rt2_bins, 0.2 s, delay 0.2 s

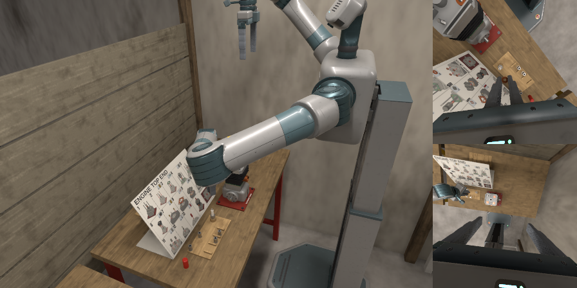R 438 -60 705, 0 0 -100, 0 -100 0, 128. L 491 288 205, 1 0 -100, -83 56 0, 18. Base. Camera 50 1110 977, 38 -78 -50, -91 -40 -6

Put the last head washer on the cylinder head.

0 128 128 128 128 128 128 0 128 93 140 127 127 154 255 128 128 128
